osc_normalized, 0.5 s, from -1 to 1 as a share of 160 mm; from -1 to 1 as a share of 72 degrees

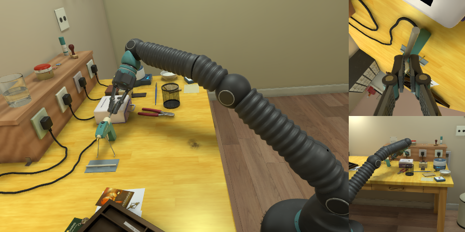R 741 233 95, -11 72 -69, -53 -62 -57, 6. Camera 95 628 489, 58 -63 -52, -77 -63 -8

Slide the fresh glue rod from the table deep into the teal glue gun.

[-0.024, 0.025, 0.000, 0.000, 0.000, -0.004, 1.00]
